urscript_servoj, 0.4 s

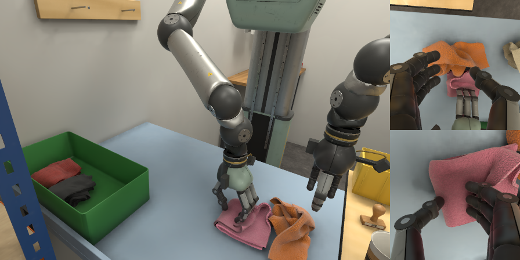R joints 55 -6 -98 56 -59 -23 60, 443 110 31, 1 11 -99, 7 99 11, 33, tips 0 -26 145, 23 24 147, 0 25 146, -23 25 147. L joints 71 57 -106 112 -64 -21 -39, 398 293 143, 0 0 -100, 100 0 0, 46, tips 0 32 145, 23 -31 147, 0 -31 147, -23 -31 147. Torso joints 939. Base. Camera 922 271 506, -76 -47 -44, -55 83 5
servoj([0.9555, -0.0997, -1.7125, 0.9710, -1.0355, -0.4075, 1.0442]) # right
rq_move(188) # right
set_thumb([0.000, -0.026, 0.145]) # right
set_index([0.023, 0.024, 0.147]) # right
set_middle([0.000, 0.025, 0.146]) # right
set_ring([-0.023, 0.025, 0.147]) # right
servoj([1.2475, 1.0019, -1.8458, 1.9539, -1.1142, -0.3658, -0.6810]) # left
rq_move(162) # left
set_thumb([0.000, 0.032, 0.145]) # left
set_index([0.023, -0.031, 0.147]) # left
set_middle([0.000, -0.031, 0.147]) # left
set_ring([-0.023, -0.031, 0.147]) # left
set_torso([0.939])
set_base([0.000, 0.000, 0.0000])

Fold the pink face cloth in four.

servoj([0.9561, -0.1302, -1.7130, 0.9317, -1.0440, -0.4039, 1.0412]) # right
rq_move(166) # right
set_thumb([0.000, -0.031, 0.145]) # right
set_index([0.023, 0.037, 0.147]) # right
set_middle([0.000, 0.031, 0.147]) # right
set_ring([-0.023, 0.037, 0.146]) # right
set_thumb([0.000, 0.033, 0.145]) # left
set_ring([-0.023, -0.031, 0.146]) # left
